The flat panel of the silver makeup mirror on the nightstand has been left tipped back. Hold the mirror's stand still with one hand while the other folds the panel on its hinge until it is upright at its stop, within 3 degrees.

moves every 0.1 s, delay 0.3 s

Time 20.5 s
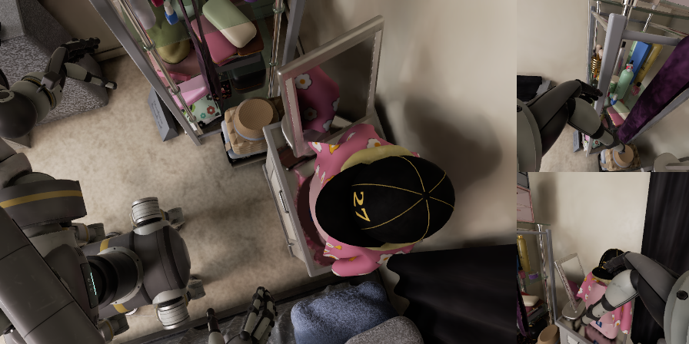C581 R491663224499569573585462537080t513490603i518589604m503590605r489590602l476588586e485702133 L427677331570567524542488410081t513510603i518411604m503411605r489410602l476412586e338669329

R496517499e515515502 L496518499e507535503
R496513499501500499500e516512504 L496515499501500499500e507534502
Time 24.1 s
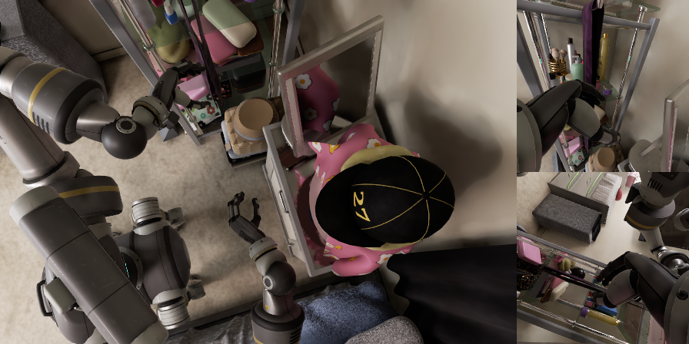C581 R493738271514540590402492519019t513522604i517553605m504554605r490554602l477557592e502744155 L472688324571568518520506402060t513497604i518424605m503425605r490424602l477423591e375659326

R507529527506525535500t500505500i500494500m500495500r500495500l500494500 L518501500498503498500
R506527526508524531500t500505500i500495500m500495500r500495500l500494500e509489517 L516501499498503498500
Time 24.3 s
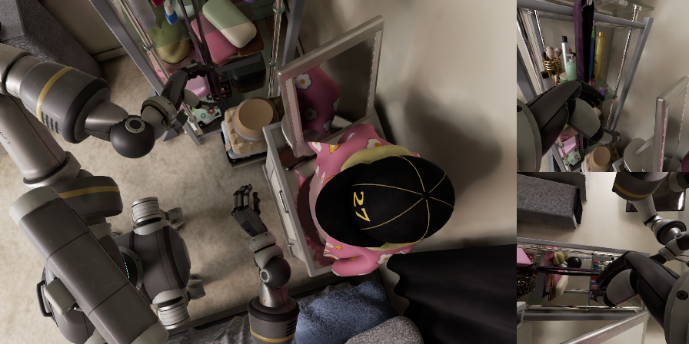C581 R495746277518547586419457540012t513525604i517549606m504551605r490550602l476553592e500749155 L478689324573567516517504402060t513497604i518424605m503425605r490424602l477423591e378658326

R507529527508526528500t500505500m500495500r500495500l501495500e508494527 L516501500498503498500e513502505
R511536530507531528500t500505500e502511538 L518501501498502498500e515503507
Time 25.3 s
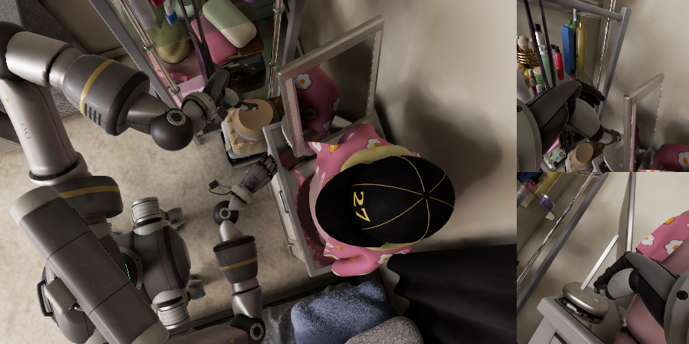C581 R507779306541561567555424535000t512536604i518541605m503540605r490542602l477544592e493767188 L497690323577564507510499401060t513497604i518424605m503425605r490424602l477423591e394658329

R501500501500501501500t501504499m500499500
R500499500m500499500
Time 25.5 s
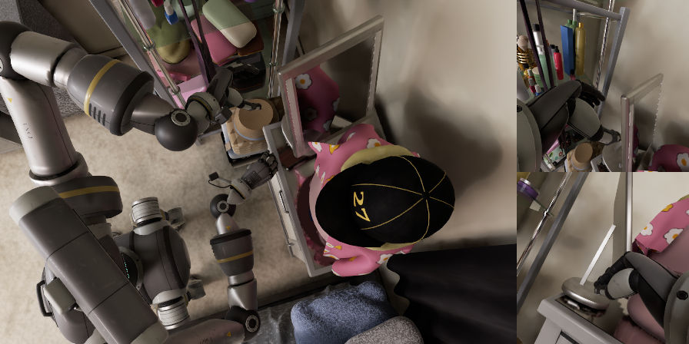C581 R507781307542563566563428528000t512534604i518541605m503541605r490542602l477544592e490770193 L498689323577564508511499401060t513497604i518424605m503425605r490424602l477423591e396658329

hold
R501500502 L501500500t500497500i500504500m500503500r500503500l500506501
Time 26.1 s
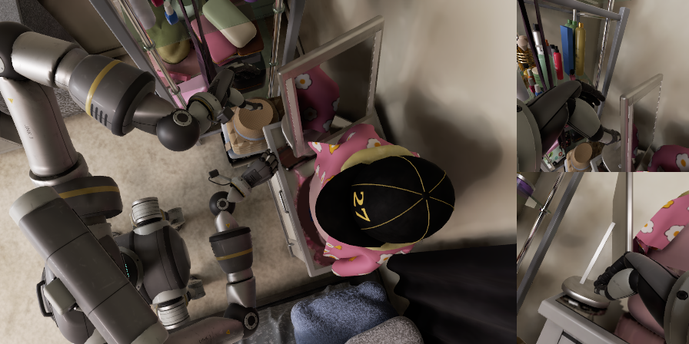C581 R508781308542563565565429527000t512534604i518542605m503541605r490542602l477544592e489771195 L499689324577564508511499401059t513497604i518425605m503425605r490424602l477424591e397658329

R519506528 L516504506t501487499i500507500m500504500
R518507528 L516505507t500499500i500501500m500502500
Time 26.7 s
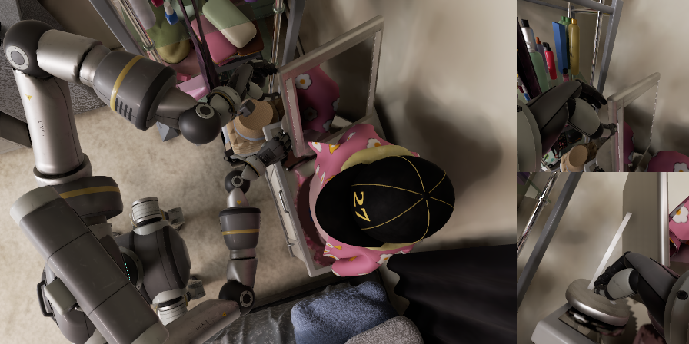C581 R519785325542563565564429528000t512534604i518542605m503541605r490542602l477544592e486768209 L509692328576564508511499401040t513485604i518434605m503433605r490432602l477430592e405660331

R505509508 L510503503t500502500
R502506504 L507501502
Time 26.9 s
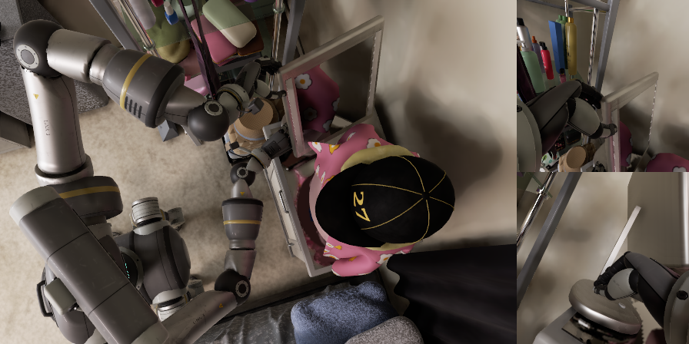C581 R522788330542563565564429527000t512534604i518542605m503541605r490542602l477544592e483766216 L512693329576564508511499401040t513486604i518434605m503433605r490432602l477430592e408662332

R501508502 L504501502
R500509501 L503502502
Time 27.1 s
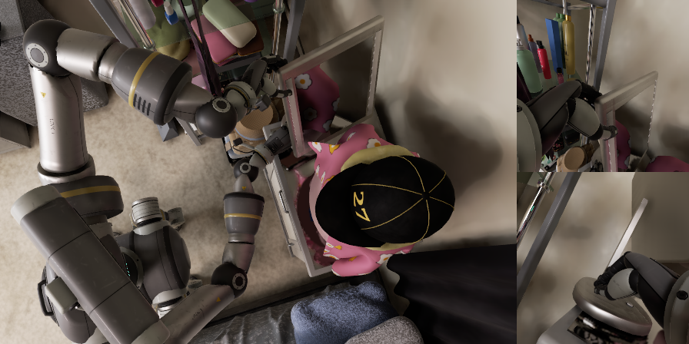C581 R524791333542563565564429528000t512534604i518542605m503541605r490542602l477544592e481766220 L515694330576564508511499401044t512488604i518433605m503432605r490432602l477430592e411663332

Rt501506497i500496498r500499499
Rt501505498
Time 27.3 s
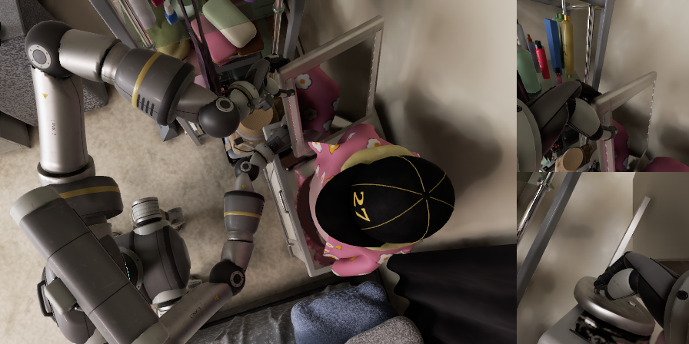C581 R524791333542563565564429527000t512534604i518542605m503541605r490542602l477544592e480766222 L516694331577564508511499401044t512488604i518433605m503432605r490432602l477430592e412663332

Rt501506498i499495498
Ri499493498m500497499r500498499l500499500
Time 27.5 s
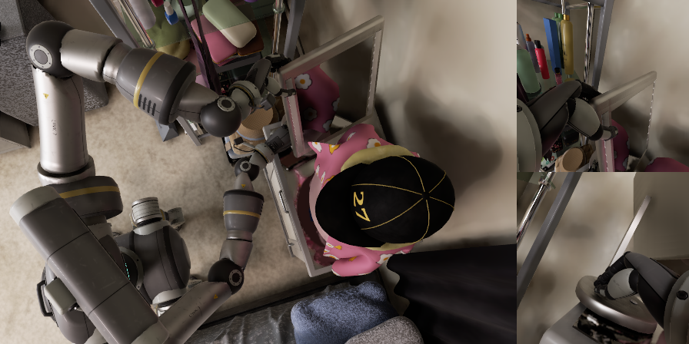C581 R524793334542563565564428527000t512536604i518543606m503541605r489543603l477544592e479766222 L517695331576564508511499401044t512489604i518433605m503432605r490432602l477430592e413663332

Ri499492497l500496500 Lt500497500i500503500m500503500r500503500l500504500
R502506499 Lt500495500i500505500m500505500r500505500l500505500
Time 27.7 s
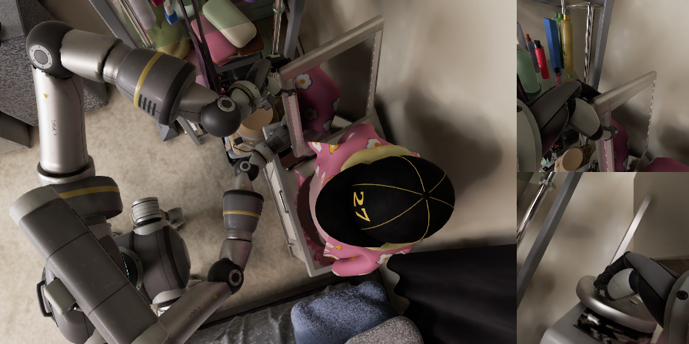C581 R524793334542563565564428527000t512536604i519542605m503541605r489544603l477544592e479766223 L517695331576564508511499401044t512489604i518433605m503432605r490432602l477430592e413663332

R502507499e499498502 Li500505500m500505500r500505500l500505500
Lt500496500i500505500m500505500r500505500l500505500
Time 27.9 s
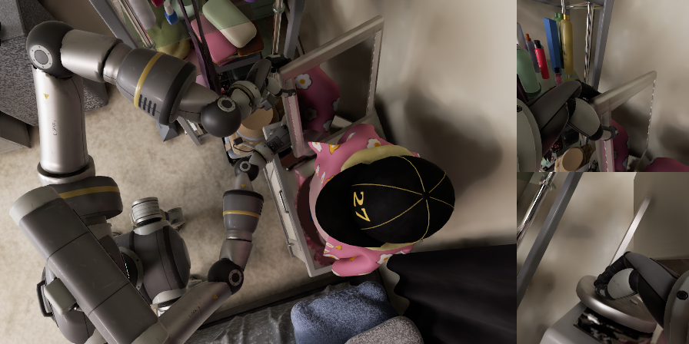C581 R524793334542563565564428528000t512536604i518542606m503541605r489544603l477543592e479766223 L517695331576564508511499401044t512489604i518433605m503432605r490432602l477430592e413663332

Lt500496500i500501500m500505500r500505500l500505500
Lt500496500i500499500m500505500r500505500l500505500
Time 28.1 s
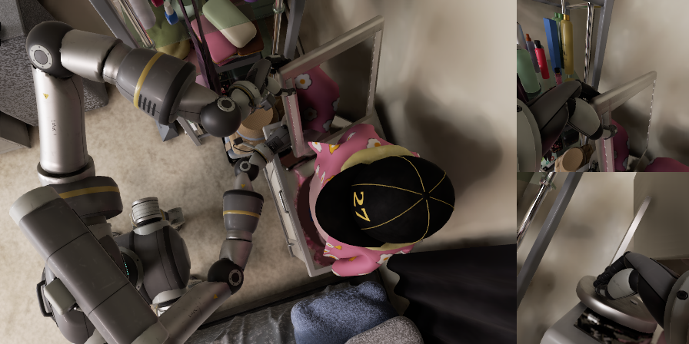C581 R524793334542562566564428527000t512536604i519541605m503541605r489544602l477540592e479766223 L517695331577564508511499401038t513486604i518436605m503435605r490435602l477434592e413663332

R502507499 Lt500496500i500499500m500505500r500505500l500505500
Lt500496500m500505500r500505500l500505500
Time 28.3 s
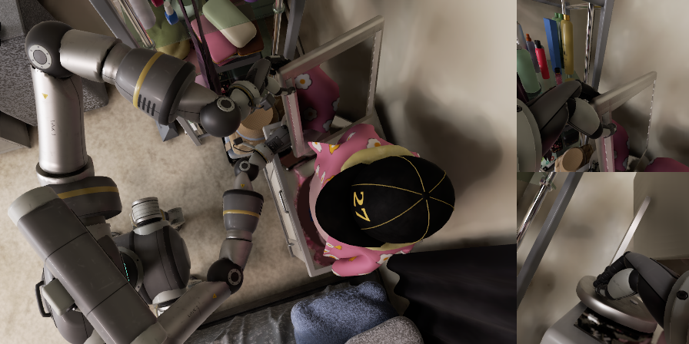C581 R524793334543562566564428527000t512536604i519541605m503541605r489544602l477540592e479765223 L517695331577564508511499401034t513484604i518437605m503438605r490438602l477436592e413663332

Lt500496500m500505500r500505500l500505500
Lt500496500m500505500r500505500l500505500
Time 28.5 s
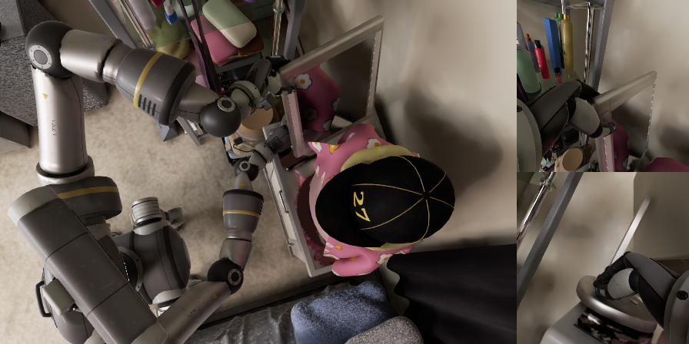C581 R524793334543562566564428527000t512537604i519541605m503542605r489544602l477540592e479765223 L517695331577564508511499401030t513481604i518436605m503441605r490441602l477440592e413663332

Lt500496500m500501500r500505500l500505500
Lt500496500m500499500r500505500l500505500
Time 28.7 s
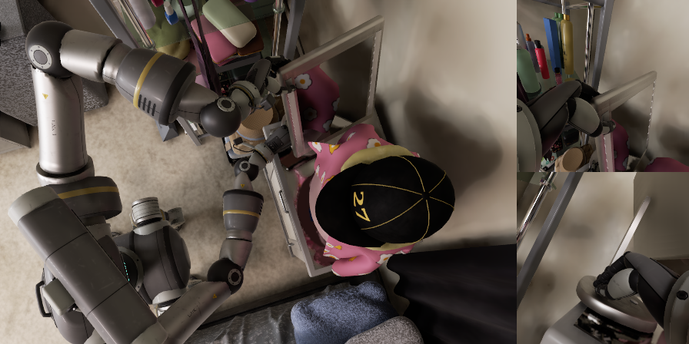C581 R524793334543562566564428527000t512537604i519541605m503542605r489544602l477540592e479765223 L517695331577564508511499401027t513479604i518436605m503444605r490444602l477443592e413663332

L502499499t500496500r500505500l500505500
L504499496t500500499i500501500m500502500r500501500l500502500e504502501
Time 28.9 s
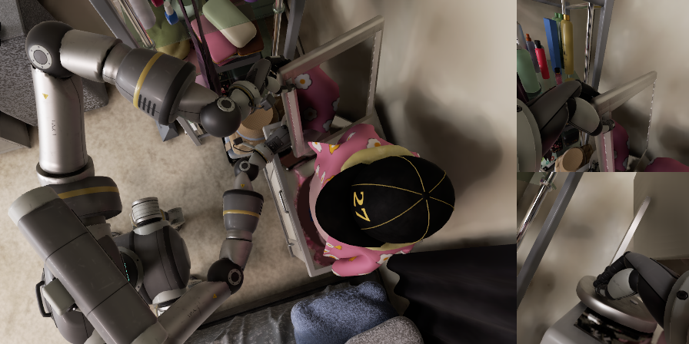C581 R524793334543562566564428527000t512537604i519541605m503542605r489544602l477540592e479765223 L517695331577564508511499401024t513477604i518436605m503446606r490447602l477446592e413663332

L506498492502501501500t500495499i500504500m500504499r500496500l500496500e509504501
L508498489503500502500t501491497i500507499m500505498e513503499
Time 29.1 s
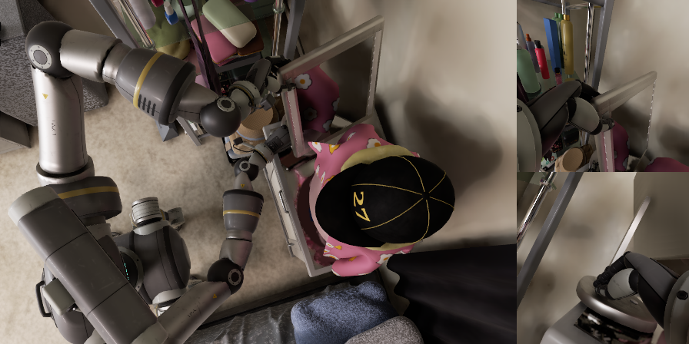C581 R524793334543562566564428527000t512537604i519541605m503542605r489544602l477540592e479765223 L517695331577564508511499401023t513475605i518436605m503444606r490450602l477449592e413663332

L509498487503500502500t501487496i500508499m500506498e515503498
L509498486503500502500t501490497i500506499e516504498
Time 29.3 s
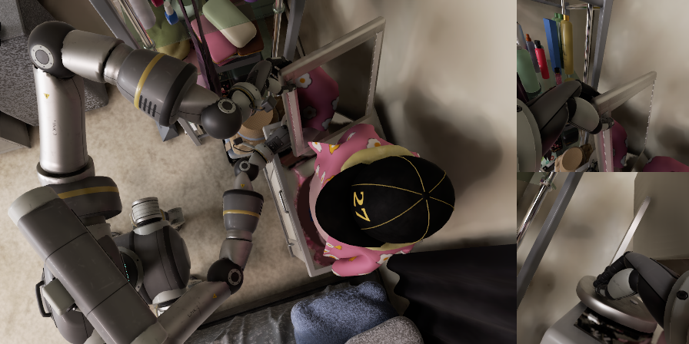C581 R524793334543562566564428527000t512537604i519541605m503541605r489544602l477540592e479765223 L517694330576564508511499401022t513474604i517436606m503444606r490451602l477450592e413663332

L509499486503500502500t500492498i500505499e515504498
L509500486503500502500t500491497i500506499e516504497
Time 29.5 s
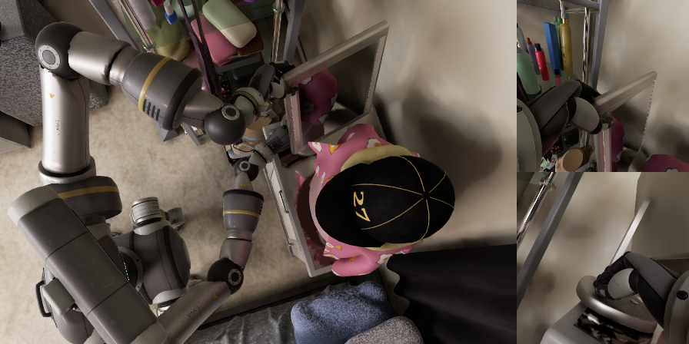C581 R524793334543562566564428527000t512537604i519541605m503541605r489544602l477540592e479765223 L519694327575565510511502401019t513473604i518437605m503445606r490448602l477446592e416664332

L509501487503501501500t500490497i500506499m501506498e515504497
L508501489502501501500t501489496e512504498
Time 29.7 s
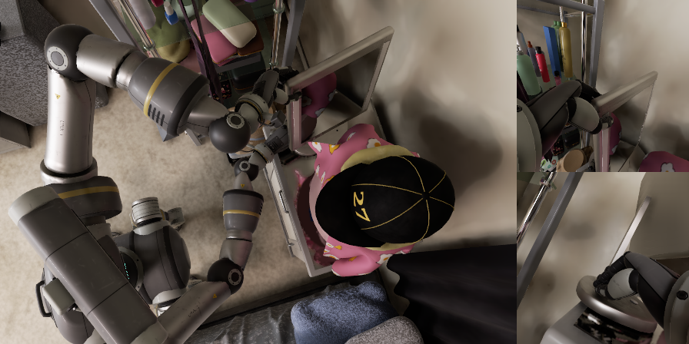C581 R524793334543562566564428527000t512537604i519541605m503542605r489544602l477540592e479765223 L520693324574566511511505401018t513472604i518438605m503445606r490447602l477446592e420665331

L506501492502500501500e510502497
L505501494t500490497i500504499
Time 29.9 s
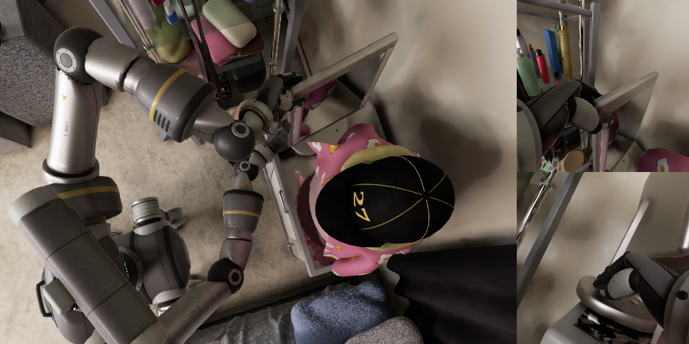C581 R524793334543562566564428527000t512537604i519541605m503541605r489544602l477540592e479765223 L522693321574566513511507401018t513472604i518438605m503445606r490447602l477445592e423666331

L503501497t501489496i500505499
L502501499
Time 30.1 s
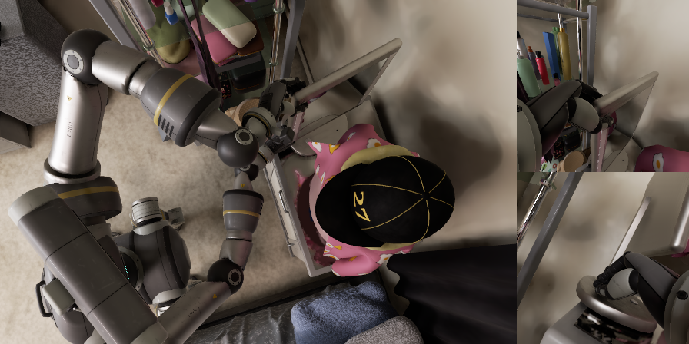C581 R524793334543562566564428527000t512537604i519541605m503541605r489544602l477540592e479765223 L523693319573567514510509401018t513472604i518439605m503445606r490447602l477445592e426666330

Lm500507498
hold
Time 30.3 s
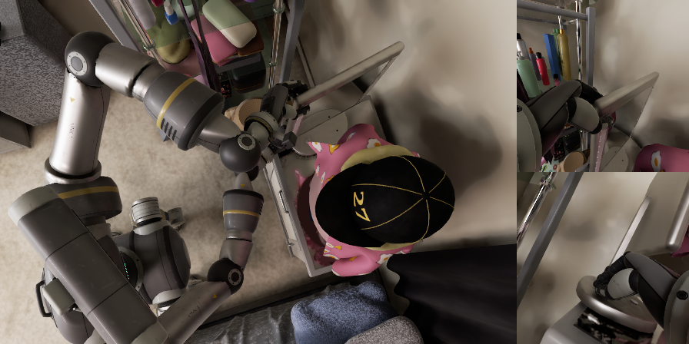C581 R524793334543562566564428527000t512537604i519541605m503541605r489544602l477540592e479765223 L524693317573567515511510401018t513472604i518439605m503444606r490447602l477445592e428666329

hold
R502503500502500500500t501502499i499497499m501500500r500501500l498503501 L501501501t500494498i500503500m500504499
R502498501504500498500t500484503i501513503m499517504r499512503l494518503 L501501502t500499500i500501500m500501500
R501494501505500497500t501462502i500536502m499538503r498535503l496537499 Lt500501500i500499500m500499500r500499500l500499500
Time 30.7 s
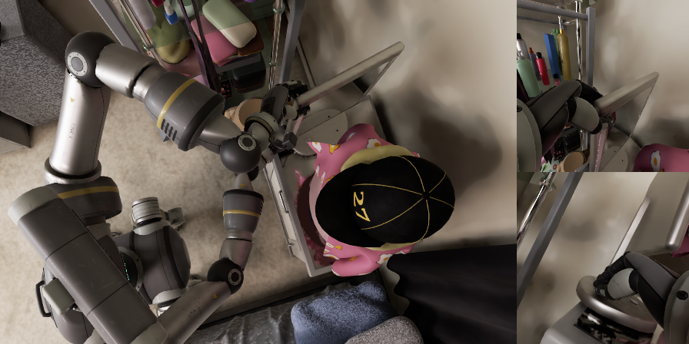C581 R524793334543562566564428527000t512537604i519541605m503541605r489544602l477540592e479765223 L524693317573567515511510401018t513472604i518439605m503444606r490447602l477445592e428666329

R497492501506500496500t500455499i501544499m500543499r498542499l502541494 L500501501500500501500
R490495498506500497500t501455495i499534497m501530497r501533497l504530492 L498500499t500500499i500498500m500498500r500498500l500498500
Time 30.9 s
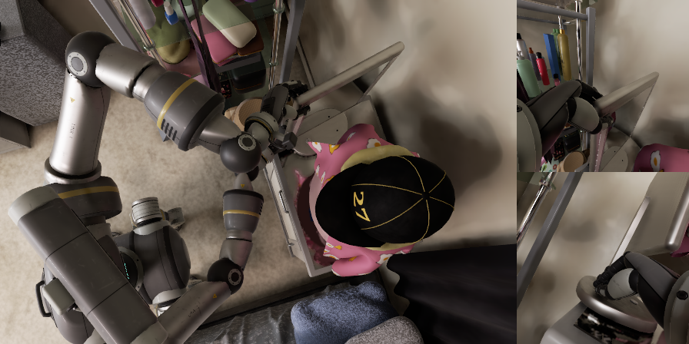C581 R524793334543562566564428527000t512536604i519541605m503541605r489544602l477540592e479765223 L524693317573567515511510401018t513472604i518439605m503444606r490447602l477445592e428666329

R483500496504500498500t500458491i498518496m501516497r503516497 L494499497t500501500r500498500l500498500
R478502491502500498500t498465489m501507498r502506498l501507496 L488497494t500504500i500496500m500496500r500495500l500495500
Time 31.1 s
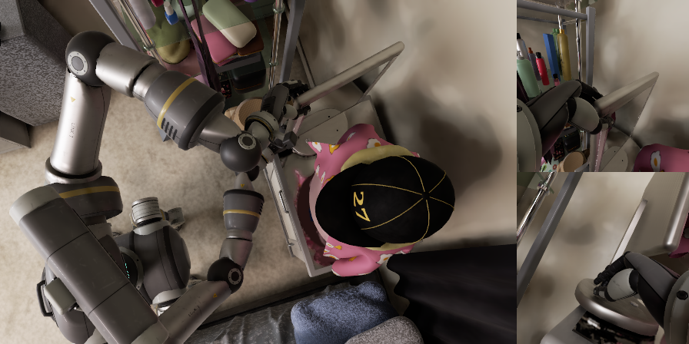C581 R524791334544558568561425524014t512528606i520554608m502557609r488556606l471557595e479765223 L524693318573567514511510401020t513474604i518439605m503444606r490447602l477445592e428666329

R473496488502500499500t499491497r501502499l501503498e503511483 L482493491t500513500i500492500m500492499r500490500l500489500
R470497482t497498499 L476491486t500517500i500489500m501489499r500490500l500486500
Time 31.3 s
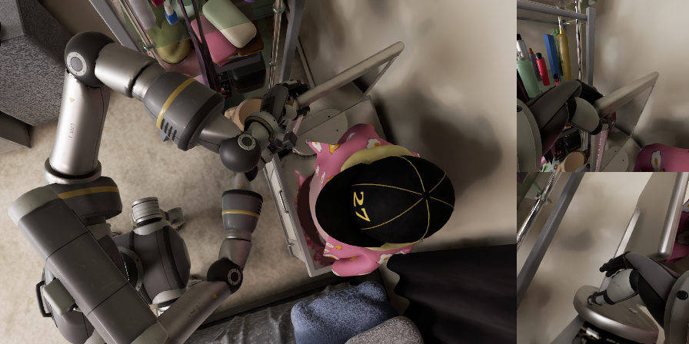C581 R522788334546553571559422520060t515510607i520583606m503583607r487584604l475581589e478766222 L524693317572567515511510401022t513474604i518437605m503443606r490446602l477444592e428666329

R470497479t499504502 L473492484t500516500i500488500m501488499r500489500l500486500
R472496477499500501500t499507503 L472491484500500500500t500513500i500488500m500489500r500487500l500488499e486496502
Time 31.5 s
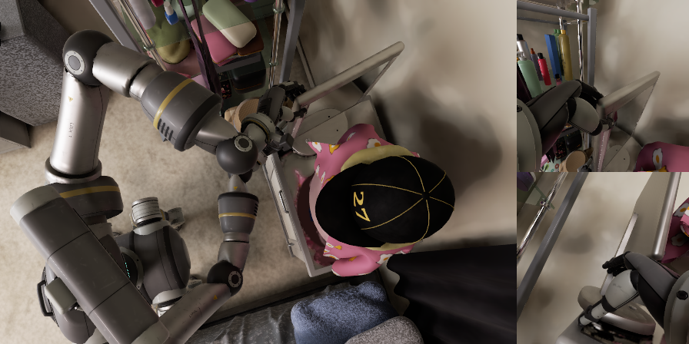C581 R518788333547551572558421519080t516485602i518588605m503588606r489589603l475586587e478769220 L521693316572567515511510401024t513475604i518436605m503442606r490444602l477443592e426665329

R474495478498500501500 L472490485t500511500m500489500r500486500l500491498
R478496480498500501500e503506482 L475492486t500511500i500492500m500489500r500486500l500492497
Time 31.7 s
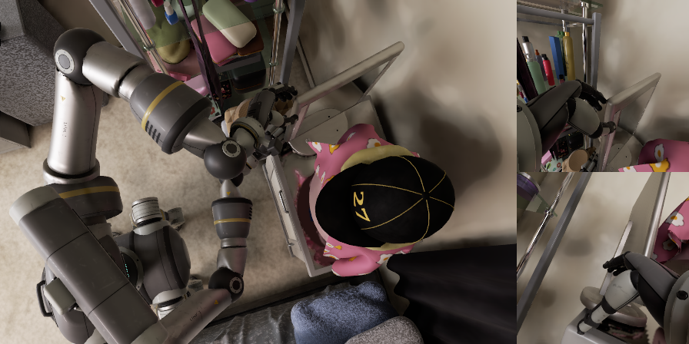C581 R511787329547551573558421518080t514482600i518589604m503590605r489590602l476588586e479772215 L516690313573567515511510401039t513484604i518430605m503436605r490437602l477434592e423664329

R482497483498500501500t500502501 L479494488t500511500i500492499m500489500r500488500l500491496
R488498488 L485496491t500511499m500489500r500490500l500491496
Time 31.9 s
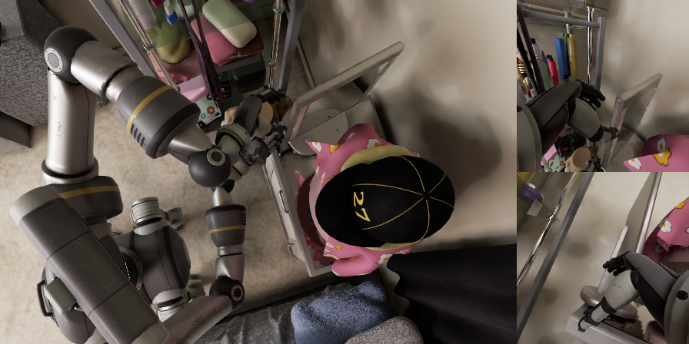C581 R505786324547551572559421518080t513485601i518589604m504590605r489590602l476588586e479775210 L510688310573567515510510401055t513493604i518422605m504428605r490430603l476425592e419663330

R492499493499500501500 L491498495r500493499
L496499498
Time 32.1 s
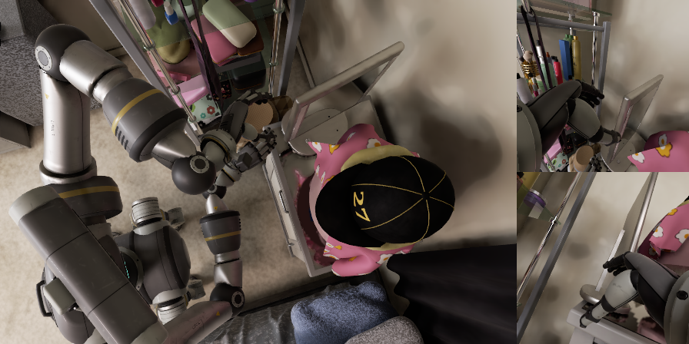C581 R500785320546553571559422520080t513488603i518589604m504590605r489590602l476588586e479776205 L504686307573567515511510401068t513500604i518417605m503422605r489421603l477421590e416662330

hold
Lr500499500
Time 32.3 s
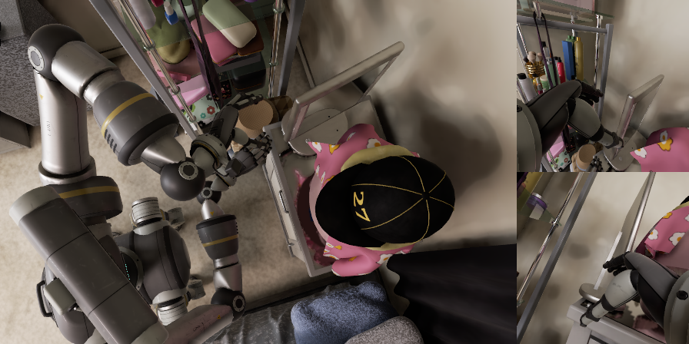C581 R497785317546554571560422520080t513489603i518589604m504590605r489590602l476588586e480777203 L500685304573567515511510401081t513507604i518412605m503415605r489414603l477415587e414661329

hold
hold
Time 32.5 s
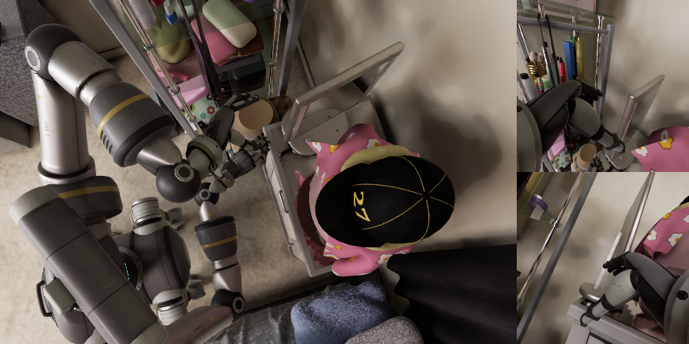C581 R496784316546554570560423521080t513489603i518589604m504590605r489590602l476588586e480778202 L499685304573567515511510401081t513510603i518411604m503411605r489411602l477414587e414660329

hold
hold
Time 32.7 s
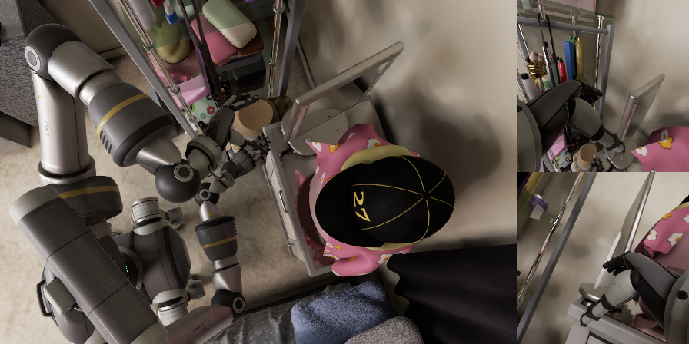C581 R496785316546554570560423521080t513489603i518589604m504590605r489590602l476588586e480778202 L499685304573567515511510401081t513510603i518411604m503411605r489410602l477414587e414660329

hold
hold
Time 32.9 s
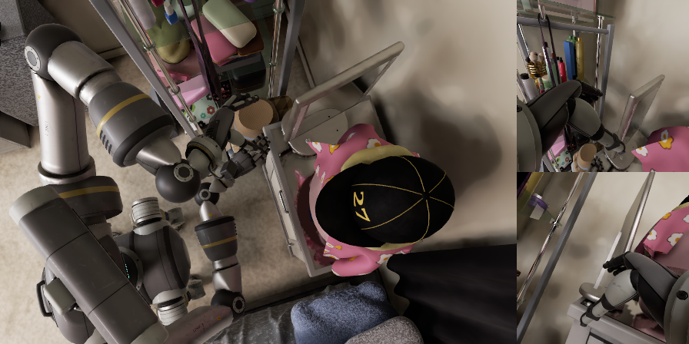C581 R496785316546554570560423521080t513489603i518589604m504590605r489590602l476588586e480778202 L499684304573567515511510401081t513511603i518411604m503411605r489410602l477413586e414660329

hold
hold
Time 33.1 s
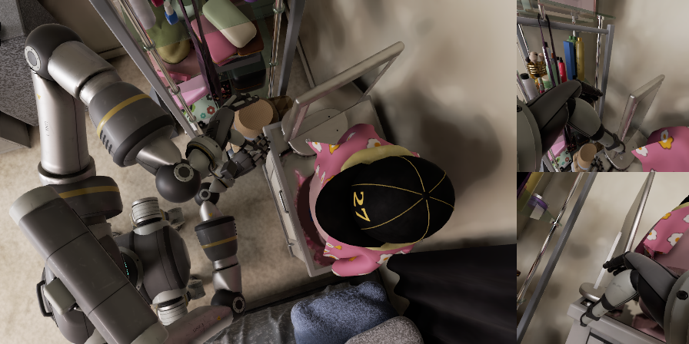C581 R496785316546554570560423521080t513489603i518589604m504590605r489590602l476588586e480778202 L499685304573567515511510401081t513511603i518411604m503411605r489410602l477413586e414660329

hold
hold
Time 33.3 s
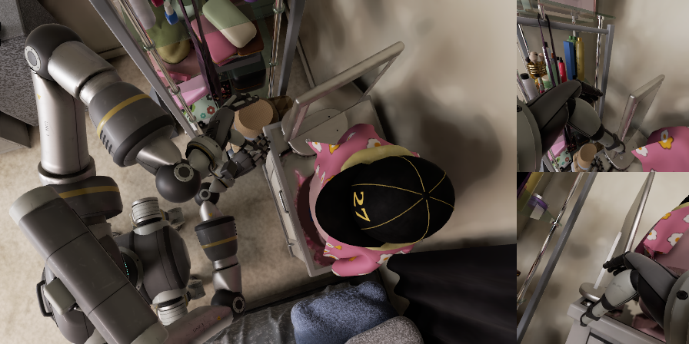C581 R496785316546554570560423521080t513489603i518589604m504590605r489590602l476588586e480778202 L499685304573567515511510401081t513511603i518411604m503411605r489410602l477413586e414660329

done
